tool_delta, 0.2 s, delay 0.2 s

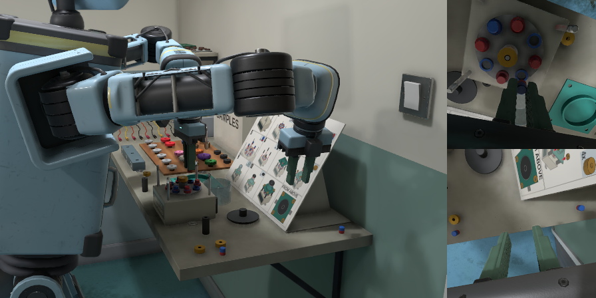R 175 367 1069, -9 98 20, 92 1 38, 30. L -89 402 1277, 1 100 0, -44 1 90, 13. Base. Camera 529, 0 27 96, 100 -1 0

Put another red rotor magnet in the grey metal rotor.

R460597509487495558500 L500500500500500500497 B500500500
